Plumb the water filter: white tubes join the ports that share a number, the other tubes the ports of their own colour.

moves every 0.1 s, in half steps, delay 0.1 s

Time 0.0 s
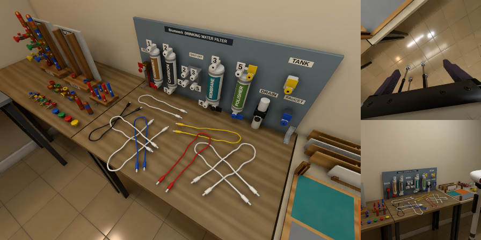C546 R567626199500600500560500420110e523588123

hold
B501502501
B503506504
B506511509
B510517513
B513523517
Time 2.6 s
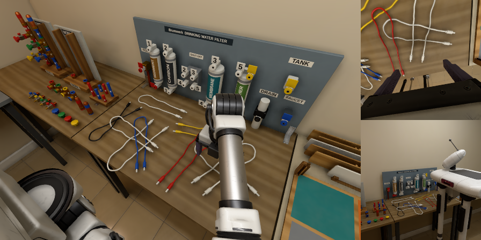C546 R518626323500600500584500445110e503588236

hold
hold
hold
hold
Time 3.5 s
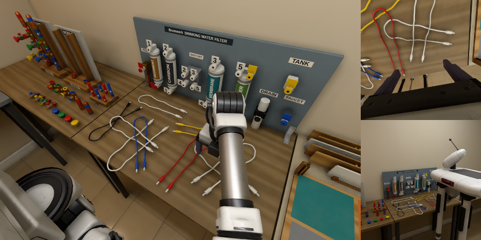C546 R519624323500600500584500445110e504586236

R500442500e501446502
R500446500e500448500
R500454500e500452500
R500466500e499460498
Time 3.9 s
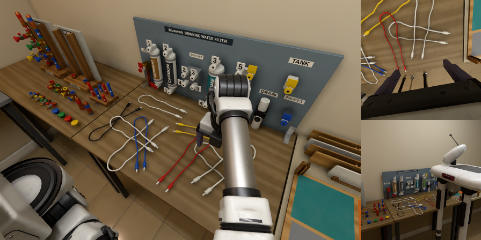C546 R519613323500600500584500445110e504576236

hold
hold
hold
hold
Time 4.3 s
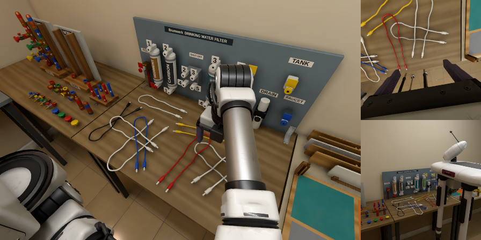C546 R519609323500600500584500445110e503571236

hold
hold
R497498505502500501500
R491498513505502503500
R483496521510502506500e500496500
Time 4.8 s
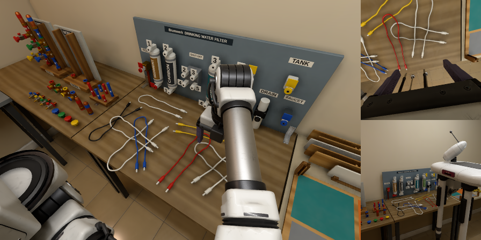C546 R519608323500600501584501445110e503571236

R475494530514504506500e500496500
R469492538517504510500e500494500
R461488546520506513500e501498502
R453484555523508516500e501496502
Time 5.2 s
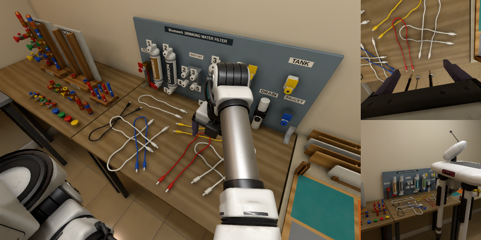C546 R514607328495599509582509444110e504570236

R444476561528510519500e501498502
R436468568532512524500e501498502
R428460570533514530500e499494502
R421452574534516534500e499494502
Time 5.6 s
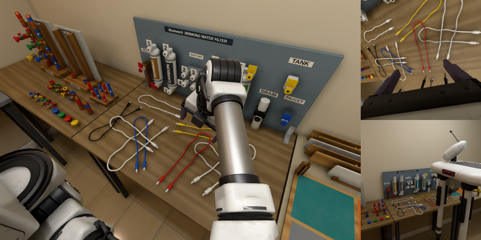C546 R503603340483595528576530442110e504569236

R415440575534518540500e501496504
R411428575534520547500e502496506
R410414573533522553500e501496504
R409402569532524557500e501498502
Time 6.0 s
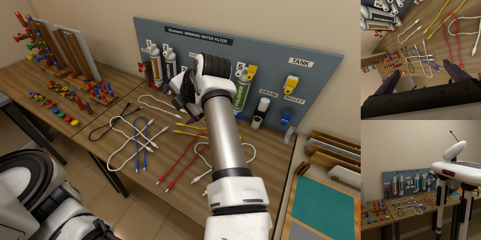C546 R486591355465579551556561444110e504568237

R412390564532524564500e501498504
R418382558527526569500e502496506
R429376551525526576500e501496504
R441370543520526581500e501498504
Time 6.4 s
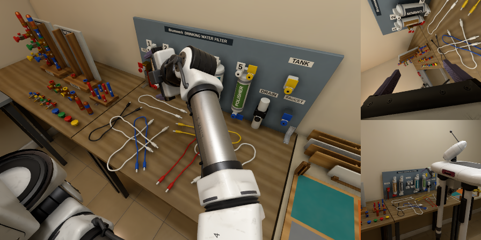C546 R469571368448547571515587453110e504566238

R456370537518526586500e501498504
R471372531513526592500e502498506
R490382525508526595500e502496506
R508394523504526596500
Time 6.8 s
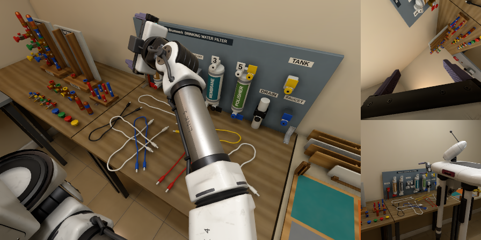C546 R459545376447507584456583465110e504565239

R524410518501528599500
R537430515499528600500
R549452511495528601500
R555470512490520607500
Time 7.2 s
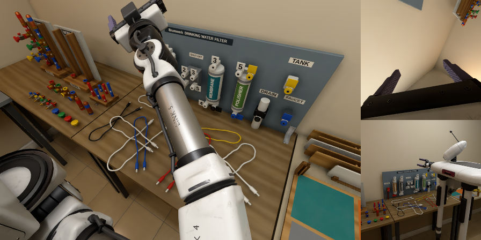C546 R463527380469478593409535478110e504563240

R550484515489510617500
R547496520489502624500e518510534
R543508519489500625500e516506535
R540518516489500624500e513504532
